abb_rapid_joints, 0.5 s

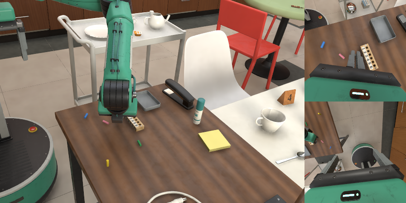R joints 112 2 -96 77 -67 90 -106, 569 104 1058, 0 0 -100, 0 -100 0, 110. L joints 90 40 -112 70 97 -106 -1, 604 406 809, -51 29 -81, 50 87 0, 5. Torso joints 554. Camera 1239 84 1386, -66 47 -58, 52 85 8
T_ROB_R: MoveAbsJ [112.2,2.5,-96.4,77.5,-67.4,89.8,-106.3], vmax, fine, tool0;
T_ROB_R: g_MoveTo 110.0;
T_ROB_L: MoveAbsJ [90.2,39.7,-111.8,69.6,96.9,-105.6,-1.3], vmax, fine, tool0;
T_ROB_L: g_MoveTo 5.5;
Set_torso [553.7];

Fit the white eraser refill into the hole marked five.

T_ROB_L: MoveAbsJ [93.3,40.3,-111.9,72.2,92.5,-107.4,-9.8], vmax, fine, tool0;
T_ROB_L: g_MoveTo 0.0;
